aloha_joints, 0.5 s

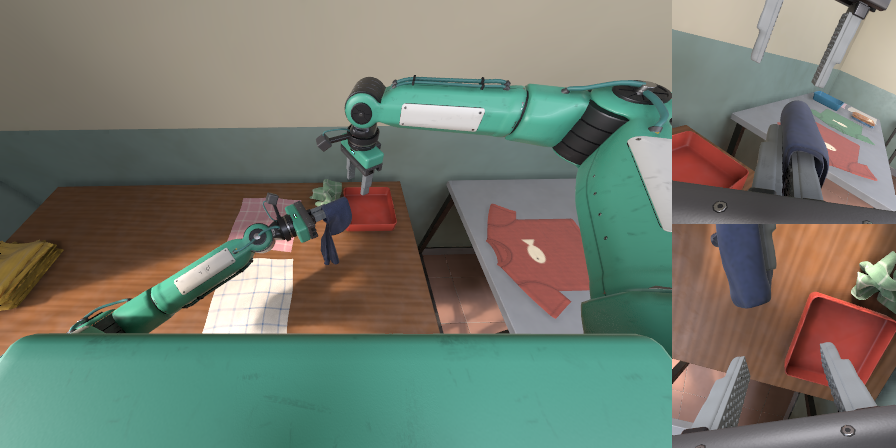R joints 95 26 -96 99 94 -85 -47, 572 -58 1109, 0 0 -100, 87 49 0, 58. L joints 21 38 -49 115 -76 10 -51, 526 8 1059, 46 -89 5, -87 -44 21, 4. Torso joints 758. Base. Head 0 54. Camera 128 1 1538, 58 0 -81, 0 -100 0
[0.367, 0.657, -0.861, 2.001, -1.320, 0.175, -0.893, 0.04, 1.662, 0.445, -1.683, 1.722, 1.637, -1.485, -0.817, 0.53, 0.758, 0.000, 0.000, 0.000, 0.001, 0.948]

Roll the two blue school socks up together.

[0.429, 0.692, -0.943, 2.000, -0.751, 0.111, -0.447, 0.00, 1.663, 0.445, -1.683, 1.722, 1.637, -1.485, -0.817, 0.53, 0.758, 0.000, 0.000, 0.000, 0.000, 0.949]
